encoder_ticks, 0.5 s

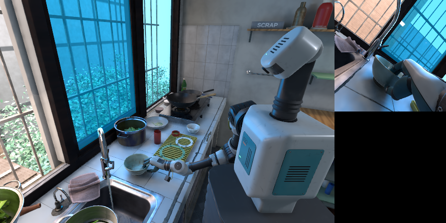R joints -18 27 81 -94 -24 129, 427 -414 49, 60 -28 -75, 68 -31 66, 15, tips 15 33 123, 23 64 125, 6 63 124, -10 40 65, -21 39 59. Torso joints 433. Base. Camera 327 447 819, -2 -91 -41, -100 1 2
1846,2360,2969,980,1777,3520,15,15,33,123,23,64,125,6,63,124,-10,40,65,-21,39,59,433,0,0,2048

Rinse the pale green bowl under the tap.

1847,2360,2968,981,1779,3520,0,17,50,118,22,54,122,6,55,122,-10,40,60,-21,40,55,432,0,0,2048
